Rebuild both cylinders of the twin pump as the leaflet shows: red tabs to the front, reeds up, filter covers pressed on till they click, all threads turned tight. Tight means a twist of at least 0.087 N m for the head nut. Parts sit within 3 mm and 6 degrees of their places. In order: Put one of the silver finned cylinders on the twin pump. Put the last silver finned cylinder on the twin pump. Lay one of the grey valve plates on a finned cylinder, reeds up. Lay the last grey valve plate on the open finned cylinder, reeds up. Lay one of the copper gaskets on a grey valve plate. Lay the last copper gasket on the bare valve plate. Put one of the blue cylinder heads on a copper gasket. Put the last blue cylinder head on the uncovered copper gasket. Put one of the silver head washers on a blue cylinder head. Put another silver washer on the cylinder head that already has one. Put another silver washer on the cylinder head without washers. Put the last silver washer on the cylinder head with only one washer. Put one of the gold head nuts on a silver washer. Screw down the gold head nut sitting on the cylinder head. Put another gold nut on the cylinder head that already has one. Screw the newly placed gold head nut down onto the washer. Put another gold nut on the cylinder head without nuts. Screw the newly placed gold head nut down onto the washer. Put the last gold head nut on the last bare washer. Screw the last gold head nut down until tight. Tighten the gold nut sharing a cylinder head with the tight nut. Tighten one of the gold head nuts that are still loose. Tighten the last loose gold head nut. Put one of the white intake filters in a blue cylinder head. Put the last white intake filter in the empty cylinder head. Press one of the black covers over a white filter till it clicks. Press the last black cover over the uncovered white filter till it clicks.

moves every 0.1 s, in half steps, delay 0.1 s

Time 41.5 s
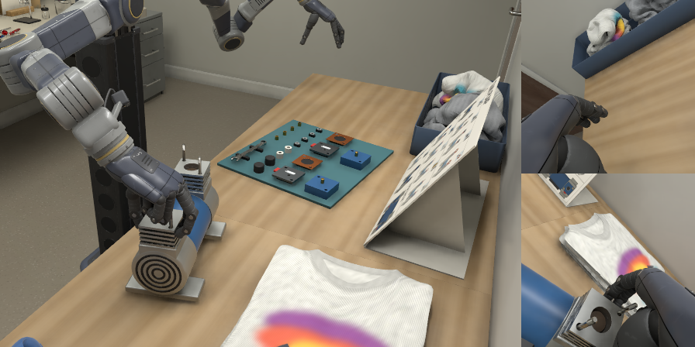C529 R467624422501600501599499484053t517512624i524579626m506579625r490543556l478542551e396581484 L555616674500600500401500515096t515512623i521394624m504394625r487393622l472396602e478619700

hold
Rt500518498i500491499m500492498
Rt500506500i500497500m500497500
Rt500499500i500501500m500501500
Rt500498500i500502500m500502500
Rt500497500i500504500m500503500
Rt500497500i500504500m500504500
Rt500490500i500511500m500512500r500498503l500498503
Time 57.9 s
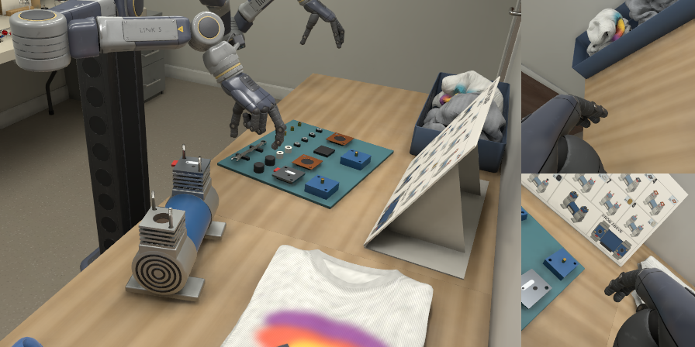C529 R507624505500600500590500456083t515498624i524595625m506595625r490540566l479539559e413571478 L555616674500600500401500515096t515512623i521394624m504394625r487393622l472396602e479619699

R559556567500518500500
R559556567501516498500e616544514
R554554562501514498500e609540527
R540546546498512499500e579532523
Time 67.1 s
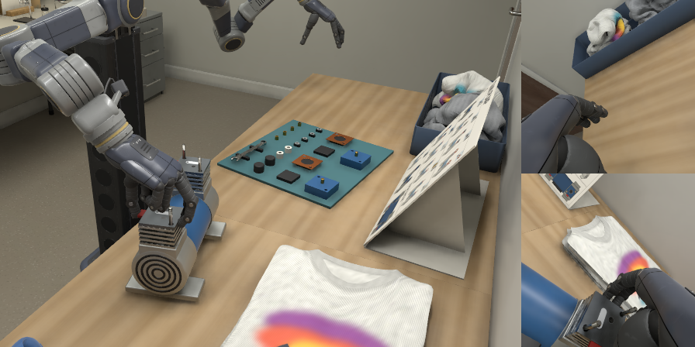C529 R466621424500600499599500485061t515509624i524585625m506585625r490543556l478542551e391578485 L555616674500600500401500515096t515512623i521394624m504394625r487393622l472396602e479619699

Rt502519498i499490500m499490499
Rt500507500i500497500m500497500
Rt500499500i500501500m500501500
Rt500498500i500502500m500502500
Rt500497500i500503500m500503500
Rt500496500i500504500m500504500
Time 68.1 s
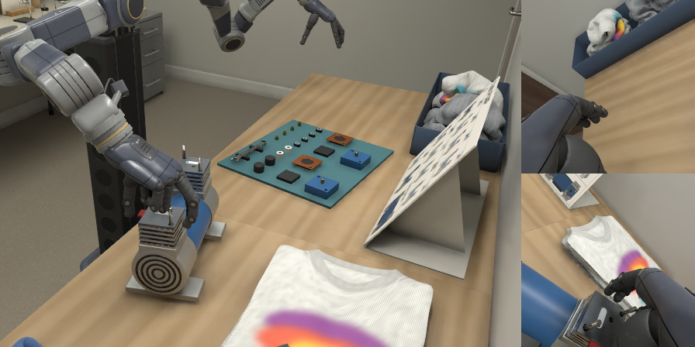C529 R465621424500600499599500484083t515498624i524596625m506595625r490541561l479540556e391578485 L555616674500600500401500515096t515512623i521394624m504394625r487393622l472396602e479619699

R499496502r500500504l500500503
R499480502r500500502l500500502
R499460502t500501500r500500502l501499502e499474498
R499446504r500500502l501500501
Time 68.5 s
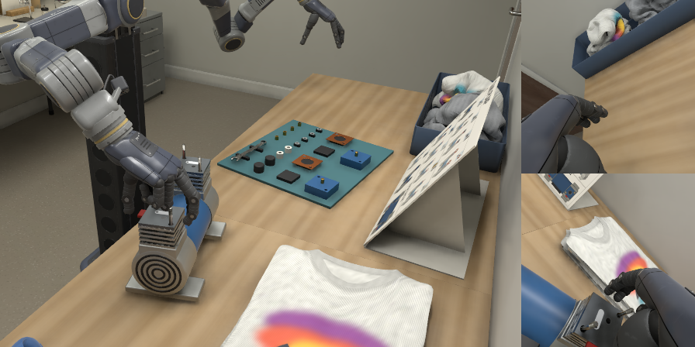C529 R466615424500600499599500484083t515498624i524596625m506596625r490541565l479539559e391575485 L555616674500600500401500515096t515512623i521394624m504394625r487393622l472396602e479619699

R497440503l501500501
R498448501r500500501l500500501
R499462502
R499480502
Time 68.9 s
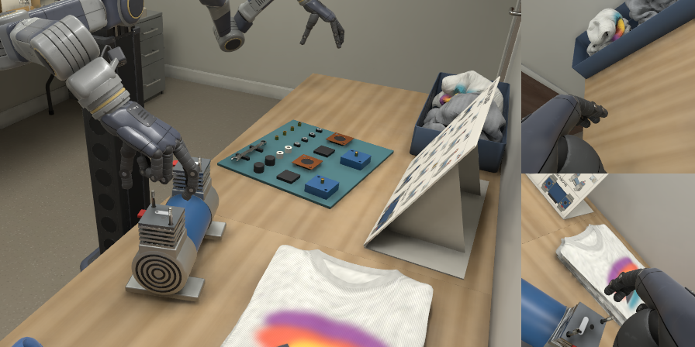C529 R465606424500600499599500484082t515499624i524596625m506596625r490541566l479539560e392570484 L555616674500600500401500515096t515512623i521394624m504394625r487393622l472396602e479619699

R499492502
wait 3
Rt500499500i498501500m500494499
Rt500495500i496505500m499473491
Rt500492499i493508499m499454470
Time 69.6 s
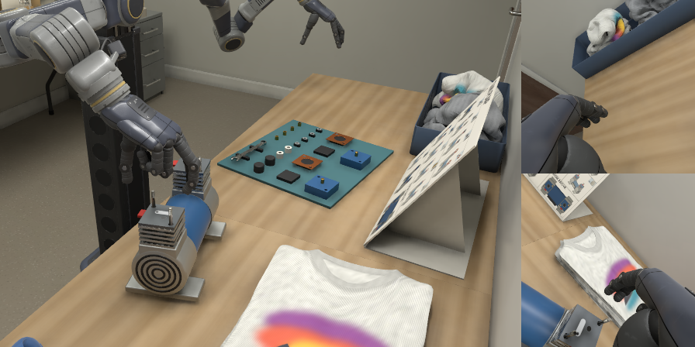C529 R466605424500600499599500484080t515497624i522598625m506586623r490541566l479539560e392569484 L555616674500600500401500515096t515512623i521394624m504394625r487393622l472396602e479619699

Rt500491499i493508499m500458455
Rm501477460
Rm500493479
Rm501499493
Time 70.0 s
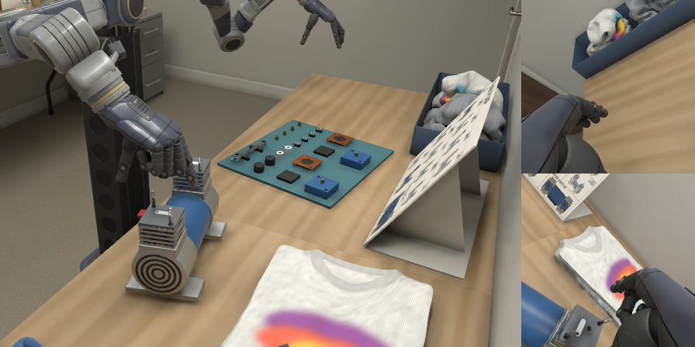C529 R466605424500600499599500484071t515488623i516605624m506544578r490541566l479539560e392569484 L555616674500600500401500515096t515512623i521394624m504394625r487393622l472396602e479619699

hold
hold
hold
hold
R508482517500502500500t500510501i500494501
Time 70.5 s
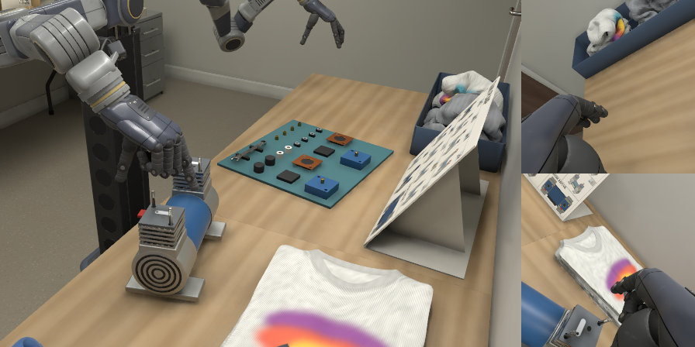C529 R466605424500600499599500484071t515488623i516604624m506544575r490541566l479539560e392569484 L555616674500600500401500515096t515512623i521394624m504394625r487393622l472396602e479619699

R521468537500504500500t500516501i500488501e486480507
R539472564500506500500t500515499i500488501e484480506
R554486585500508500500t500511493i500493498e480486507
R560496593500510500500t500512485i499492489e488488505
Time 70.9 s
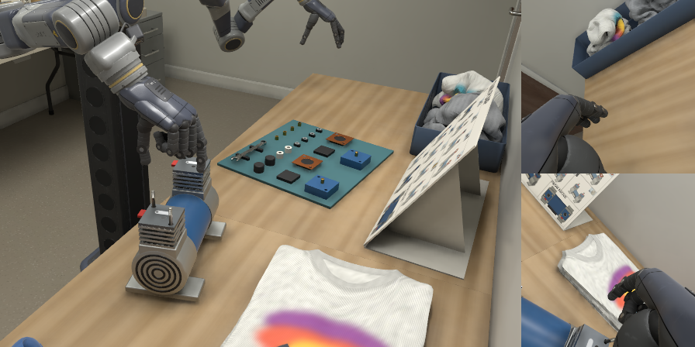C529 R474601437500600499598500480046t515506622i516590626m506544575r490541566l479539560e388566485 L555616674500600500401500515096t515512623i521394624m504394625r487393622l472396602e479619699

R558504592500510500500t501510484i500489483e496490501
R558512592502510499500t501511489i501489484e500490500
R558520592502510499500t501511495i501490491e507488496
R559526590501510498500t500507499i501490498e517488492
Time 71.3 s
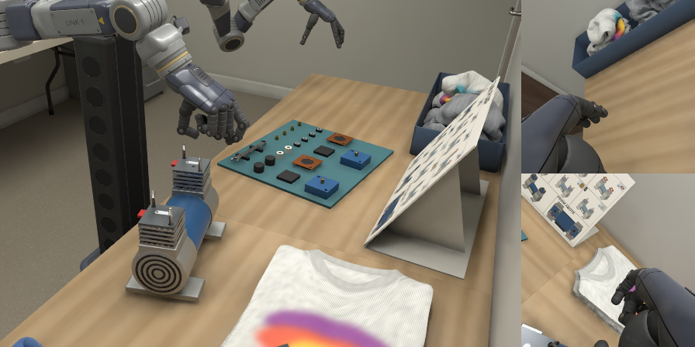C529 R489604459500600500596500472023t517522607i516574608m506544575r490541566l479539560e388563485 L555616674500600500401500515096t515512623i521394624m504394625r487393622l472396602e479619699

R559532588501510498500e528488487
R555538587500512500500i500495500e538492483
R555538587500512500500i500496500e551490480
R555540587500510500500e560494479
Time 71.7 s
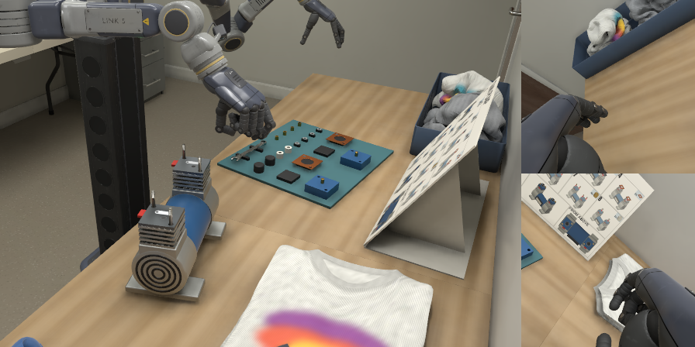C529 R500611476500600500594500465017t516524607i517568608m506544575r490541566l479539560e397561482 L555616674500600500401500515096t515512623i521394624m504394625r487393622l472396602e479619699

R556540585501510498500t501503500i500498500e572502480
R556540585501510498500t500501499i500498499
R556540585500510500500t501505498i501495498m500500498r500500498l500500499
R554538585500512500500t500500499i500499499m500500499r500499500l501500500
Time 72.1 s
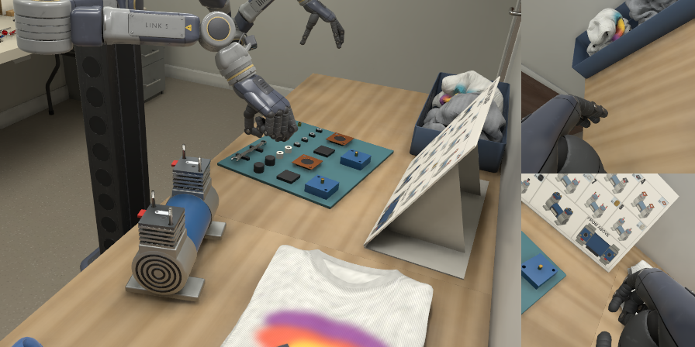C529 R513620495500600500591500458014t517526606i518565607m506544574r490541566l478539560e415563478 L555616674500600500401500515096t515512623i521394624m504394625r487393622l472396602e479620700

R553540587500512500500t501504499i501497499m500500498r500500499l500500499e608524498 Le498500499
R555540587501510498500t500501501i499503501m500500501r500500501l500500501e611526509 Le496500499
R556540585501510498500e615530520
R554540585500510500500e614532530
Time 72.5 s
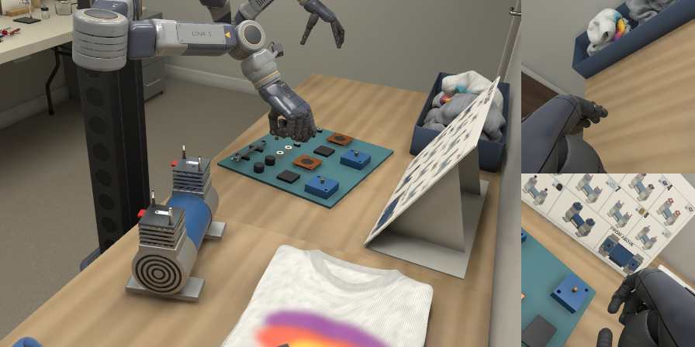C529 R526630514500600500587500451011t517528606i517565607m506544574r490540566l478539560e439569479 L555616674500600500401500515096t515512623i521394624m504394625r487393622l472396602e479619699

R554540585500510500500i500501500e610534540
R554542585500510500500e603538548
R551542580501510498500e593532554
R537538562501508498500
